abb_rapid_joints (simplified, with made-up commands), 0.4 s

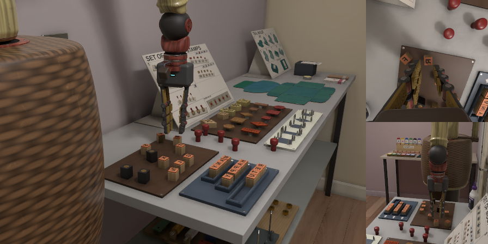R joints -5 54 12 96 1 18 -12, 606 54 63, 0 0 -100, 28 -96 0, 26. Torso joints 422. Camera -181 -488 395, 79 52 -32, 55 -84 1
MoveAbsJ [-5.2,53.6,12.1,95.8,0.5,18.2,-11.7], v10, fine, tool0;
g_MoveTo 26.3;
Set_torso [421.7];

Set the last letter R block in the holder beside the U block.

MoveAbsJ [-4.9,53.5,12.1,95.9,0.6,18.1,-12.0], v10, fine, tool0;
